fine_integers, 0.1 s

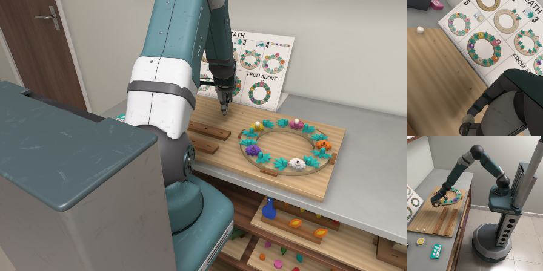R 618 186 86, 1 0 -100, 96 29 1, 4, tips 15 32 124, 16 58 126, 7 44 65. Base. Camera -195 -259 595, 69 46 -56, 54 -84 -3
61827,18571,8610,18721,25194,108,415,1496,3219,12384,1572,5846,12559,653,4423,6465,0,0,0

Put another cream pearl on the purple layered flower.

57844,12918,8299,19706,24452,-86,0,1542,3844,12210,1674,5167,12352,644,4418,6444,1,-1,3
